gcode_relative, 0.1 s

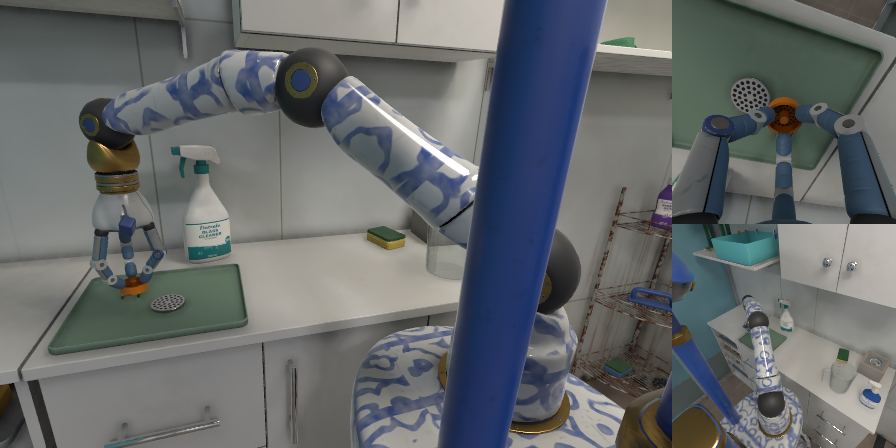R 403 488 75, -1 0 -100, 26 97 0, 27, tips 0 -19 147, 20 11 147, -20 11 146. Base. Camera -247 339 368, 90 -30 -32, -31 -95 3

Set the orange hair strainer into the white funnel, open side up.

G91 G1 X5.6 Y-22.3 Z5.3 A0.0 B0.0 C0.0 S12.5
